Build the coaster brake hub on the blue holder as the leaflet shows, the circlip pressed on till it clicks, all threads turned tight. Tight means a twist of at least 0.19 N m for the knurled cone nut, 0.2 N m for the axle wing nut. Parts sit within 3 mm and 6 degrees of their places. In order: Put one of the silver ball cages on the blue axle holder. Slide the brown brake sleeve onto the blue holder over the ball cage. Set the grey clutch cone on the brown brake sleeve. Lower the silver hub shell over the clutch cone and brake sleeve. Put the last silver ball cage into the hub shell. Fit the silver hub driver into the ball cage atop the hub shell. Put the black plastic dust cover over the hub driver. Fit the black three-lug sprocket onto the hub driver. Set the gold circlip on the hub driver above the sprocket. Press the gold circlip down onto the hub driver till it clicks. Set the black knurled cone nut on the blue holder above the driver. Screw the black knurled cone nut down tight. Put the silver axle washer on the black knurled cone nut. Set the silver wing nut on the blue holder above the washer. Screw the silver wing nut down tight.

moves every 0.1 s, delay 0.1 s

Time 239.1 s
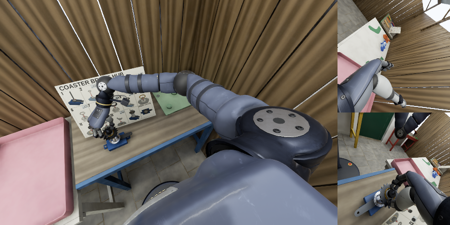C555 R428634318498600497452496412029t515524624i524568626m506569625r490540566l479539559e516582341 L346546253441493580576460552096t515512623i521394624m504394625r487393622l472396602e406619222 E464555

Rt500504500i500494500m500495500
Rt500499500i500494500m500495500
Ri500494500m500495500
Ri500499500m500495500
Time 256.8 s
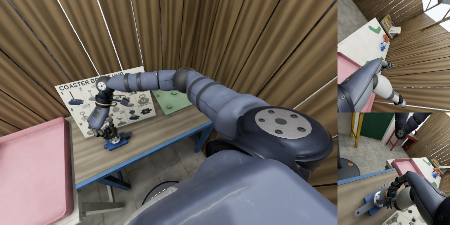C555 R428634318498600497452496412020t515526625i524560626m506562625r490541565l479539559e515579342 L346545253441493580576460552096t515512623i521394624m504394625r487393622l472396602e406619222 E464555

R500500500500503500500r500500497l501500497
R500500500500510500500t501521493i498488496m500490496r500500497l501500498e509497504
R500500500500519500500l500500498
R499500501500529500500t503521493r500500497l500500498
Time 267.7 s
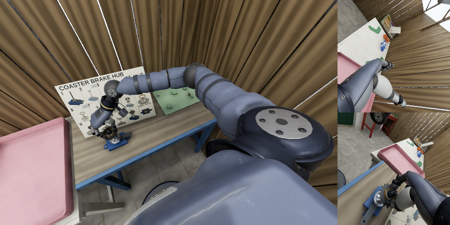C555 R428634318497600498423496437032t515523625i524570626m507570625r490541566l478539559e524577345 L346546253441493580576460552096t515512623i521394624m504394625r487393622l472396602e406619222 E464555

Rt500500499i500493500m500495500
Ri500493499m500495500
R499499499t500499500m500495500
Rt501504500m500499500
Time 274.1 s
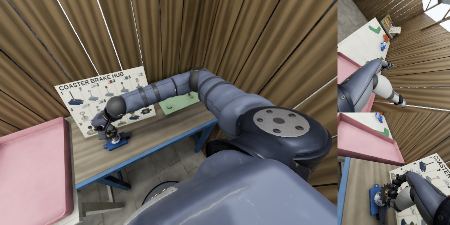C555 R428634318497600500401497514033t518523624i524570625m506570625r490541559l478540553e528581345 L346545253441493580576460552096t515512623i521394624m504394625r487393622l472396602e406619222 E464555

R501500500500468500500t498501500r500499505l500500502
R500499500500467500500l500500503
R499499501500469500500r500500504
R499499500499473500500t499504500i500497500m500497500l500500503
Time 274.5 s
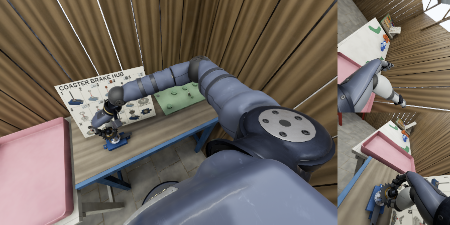C555 R428634319497600500406497467033t515523624i524571625m506571625r490540565l478539557e528572348 L346545253441493580576460552096t515512623i521394624m504394625r487393622l472396602e406619222 E464555

R499499500499483501500t500505500i500495500m500495500
Rt500505500i500495500m500495500
R501500499500499500500t500499500i500495500m500495500l501500501
Rt500499500i500495500m500495500
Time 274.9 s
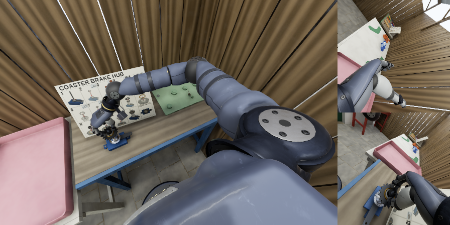C555 R428634318497600498415496448025t515526625i524566625m506566625r490540566l478539559e525572347 L346545253441493580576460552096t515512623i521394624m504394625r487393622l472396602e406619222 E464555

Ri500495500m500495500
Ri500495500m500495500
Ri500495500m500500499
Rt500507499i499497499m500497499
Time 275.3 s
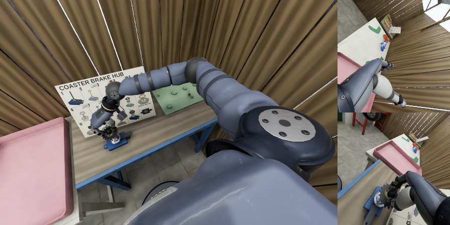C555 R428634318497600498415496448022t515525625i524561626m506562626r490540566l479539560e525572347 L346545253441493580576460552096t515512623i521394624m504394625r487393622l472396602e406619222 E464555

Rt502521494i498492497m500491496r500500498l500500498
Rt503528491i498488495m499487494r500500497
Rt503526491l501500497
Ri498487495m499486494r500500497
Rr500500497l501501497
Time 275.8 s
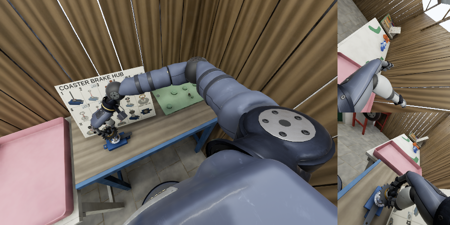C555 R428634318497600498415497448017t515528624i524559625m505562625r490540563l479539557e525572347 L346545253441493580576460552096t515512623i521394624m504394625r487393622l472396602e406619222 E464555

hold
Rt502524492r500500497l500500498
Rl500500498
Rr500501497l500500498
R501500502500505500500
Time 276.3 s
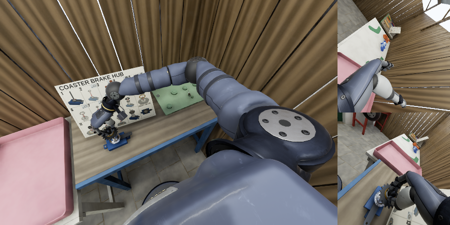C555 R428634318497600498415497448017t516528624i524559625m505561625r490540559l479540554e525572347 L346545253441493580576460552096t515512623i521394624m504394625r487393622l472396602e406619222 E464555

R501500502500510500500r500501498l500501498
R501500503500512500500t502526491i497487495m500485493r500501498
R501500503500512500500t503529489i497485494m500483492
R501500503500508500500t504532486i496484493m500481490r499502499l500501499
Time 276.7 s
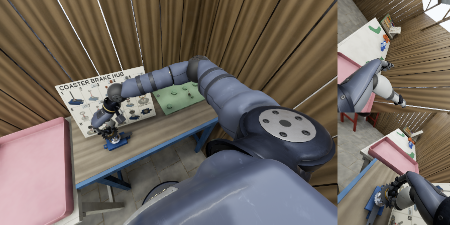C555 R428634319497600498408497460017t514529624i524559625m506562626r490541556l478541551e527571348 L346545253441493580576460552096t515512623i521394624m504394625r487393622l472396602e406619222 E464555

R501500504500504500500t506534486i496483493m499479490
hold
hold
R501500504501506500500
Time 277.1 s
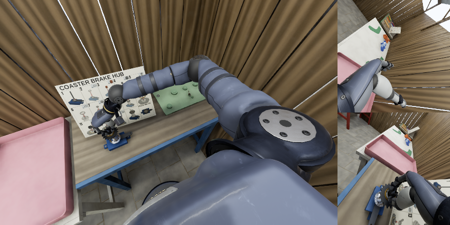C555 R428634319497600498406496465017t513529624i524559625m511562626r490543556l478542551e528571348 L346545253441493580576460552096t515512623i521394624m504394625r487393622l472396602e406619222 E464555

R501500504501511500500e502497501
R501500505500513500500t508534485i496484493m494479489e503497501
R501500506500512500500
R501500507501508500500
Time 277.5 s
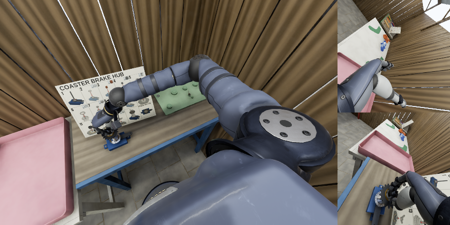C555 R428635319497600499402496479015t512530624i524559625m503561625r490543556l478542551e528571348 L346546253441493580576460552096t515512623i521394624m504394625r487393622l472396602e406619222 E464555

Rt510533486i496482492m505483492
Rt507532486i496477490m505488494
R500499503500501500500
R501500501500502500500
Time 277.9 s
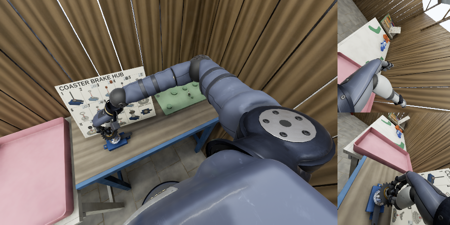C555 R428635320496600500401496483014t517531624i527562626m504557624r490543556l478542551e529571348 L346546253441493580576460552096t515512623i521394624m504394625r487393622l472396602e406619222 E464555

R502500499500506500500
R502500498500510500500
R502500498500512500500
R502500498499512499500t504532486i490477490
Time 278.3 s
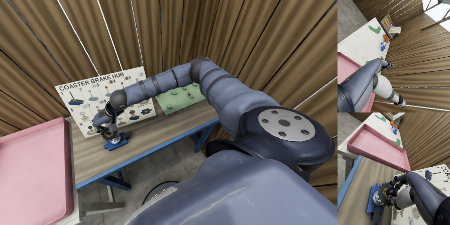C555 R428635320496600500400496494013t516531624i530561625m505558624r490543556l478542551e529573348 L346546253441493580576460552096t515512623i521394624m504394625r487393622l472396602e406619221 E464555

R501500499499507499500
R501500499500502500500
L501500500
Rt507531486i492476489m500485493
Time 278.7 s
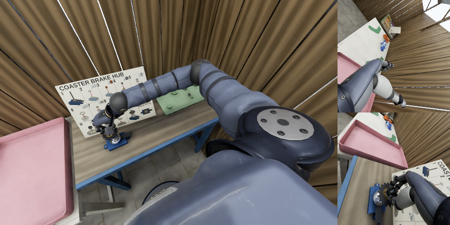C555 R428634320496600501400496503014t514531623i528561626m505559624r490543556l478542551e529575347 L346546253441493580576460552096t515512623i521394624m504394625r487393622l472396602e406619222 E464555

R501500499499501499500
R501500499500506499500
R502500498500511500500t508532486i502475490m500487494
R502500495499512500500t505532486m501494497
